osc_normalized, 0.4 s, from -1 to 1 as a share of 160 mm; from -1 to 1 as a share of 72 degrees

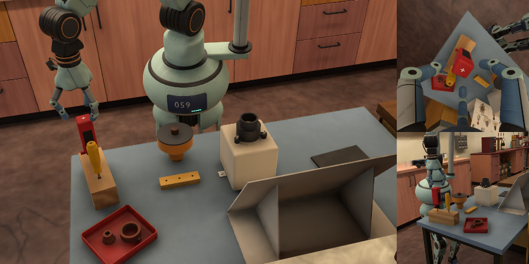R 376 -287 249, 0 0 -100, -35 94 0, 71, tips 0 -44 146, 38 22 146, -38 22 146. Base. Camera 1325 11 886, -79 2 -61, 4 100 -3

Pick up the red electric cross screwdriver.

[-0.001, 0.004, -0.397, 0.000, 0.000, 0.000, -0.01, 0.000, 0.000, 0.000, 0.000, 0.000, 0.000, 0.000, 0.000, 0.000, 0.000, 0.000, 0.000]
